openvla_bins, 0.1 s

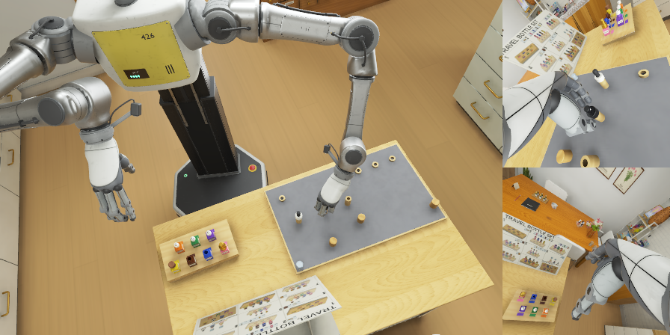R -278 56 833, 13 50 86, 5 86 -50, 104, tips 9 -10 133, 25 112 135, 7 113 135, -11 113 131. L 261 127 1254, 12 50 86, 59 -73 34, 35, tips 14 -25 134, 25 -76 136, 6 -76 135, -11 -43 71. Base. Camera 1253, -13 -50 -86

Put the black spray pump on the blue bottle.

128 128 128 128 128 128 255 128 128 128 128 128 128 128 128 128 128 128 128 128 129 130 128 128 128 86 128 128 128 128 128 128 128 128 128 128 128 128 128 128 128
